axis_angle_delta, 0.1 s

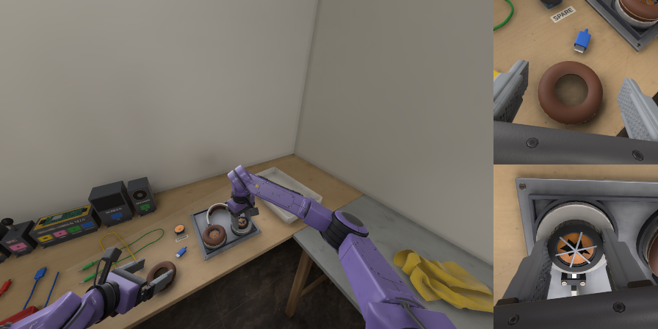R 560 -186 38, 0 0 -100, -32 95 0, 54. L 470 121 63, 59 -51 -63, -65 -76 0, 94. Base. Camera 133 -34 571, 80 -32 -51, -38 -93 0

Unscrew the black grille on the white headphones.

right position: 0.0 -0.1 0.0; rotation: 0.00 0.00 1.00 37.0; gripper: 4.6
left position: 0.0 0.0 0.0
base: 0.0 0.0 0.0
